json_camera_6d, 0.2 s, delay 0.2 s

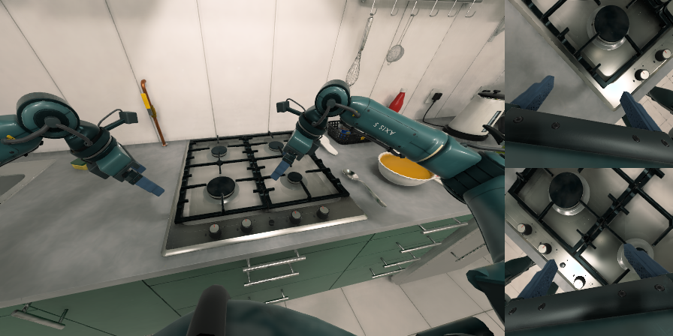R 85 -14 487, -38 62 69, 40 -57 72, 110. L -270 28 436, 26 54 80, 72 44 -54, 110. Base. Head -11 38. Camera 452, 0 -79 -62
{"right": {"position": [0.085, -0.014, 0.487], "rotation": [-0.836, -0.548, 0.034, 0.400, -0.566, 0.720], "gripper": 0.110}, "left": {"position": [-0.270, 0.028, 0.436], "rotation": [0.642, -0.716, 0.273, 0.720, 0.441, -0.536], "gripper": 0.110}, "base": [0.000, 0.000, 0.000], "head": [-0.191, 0.663]}

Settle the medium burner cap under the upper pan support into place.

{"right": {"position": [0.085, -0.015, 0.487], "rotation": [-0.837, -0.547, 0.033, 0.399, -0.566, 0.721], "gripper": 0.110}, "left": {"position": [-0.270, 0.028, 0.436], "rotation": [0.643, -0.716, 0.273, 0.719, 0.441, -0.537], "gripper": 0.110}, "base": [-0.002, -0.004, 0.022], "head": [-0.190, 0.663]}
